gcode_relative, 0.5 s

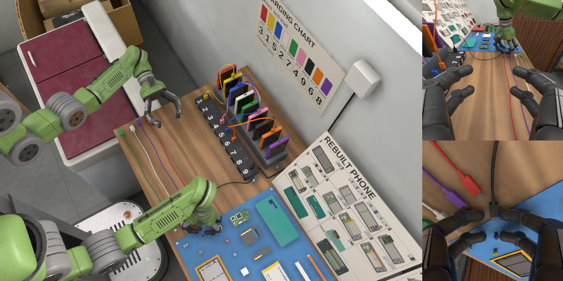R 423 -231 4, -13 -18 -97, 82 -57 0, 18, tips 18 -18 131, 18 17 130, -18 17 131, -18 -17 131. L 495 136 134, 1 -96 -27, -100 -1 0, 58, tips 19 37 144, 18 -37 144, -18 -37 144, -18 37 144. Base. Camera 366 -433 1172, 19 37 -91, 87 -49 -2

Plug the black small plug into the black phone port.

T1 G91 G1 X0.0 Y0.0 Z0.0 A0.0 B0.0 C0.0 S21.1
T1 M100 (index) 0.0 1.1 1.2
T2 G91 G1 X0.0 Y0.0 Z0.0 A0.0 B0.0 C0.0 S126.1
T2 M100 (thumb) 0.1 16.2 -2.0
T2 M100 (index) 0.0 -14.4 -1.4
T2 M100 (middle) 0.0 -14.1 -1.3
T2 M100 (ring) 0.0 14.0 -1.3
